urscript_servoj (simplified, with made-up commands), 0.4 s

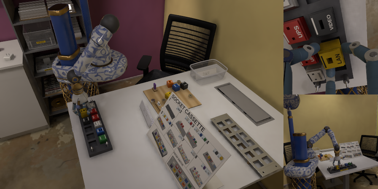R joints 47 52 -53 122 69 44 45, 62 -384 67, 2 -1 -100, -98 22 -2, 43, tips 0 -30 146, 25 13 146, -26 15 146. Torso joints 524. Base. Camera 578 -1227 962, -15 75 -64, 98 18 -2
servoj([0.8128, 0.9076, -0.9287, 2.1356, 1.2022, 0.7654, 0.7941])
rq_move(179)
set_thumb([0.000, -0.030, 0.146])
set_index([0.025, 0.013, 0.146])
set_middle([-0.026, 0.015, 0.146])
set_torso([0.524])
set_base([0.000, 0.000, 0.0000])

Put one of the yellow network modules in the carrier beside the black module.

servoj([0.8257, 0.9214, -0.9097, 2.1309, 1.2217, 0.7552, 0.7811])
rq_move(205)
set_thumb([0.000, -0.018, 0.141])
set_index([0.013, 0.005, 0.141])
set_middle([-0.013, 0.005, 0.140])
set_base([0.000, 0.000, 0.0001])
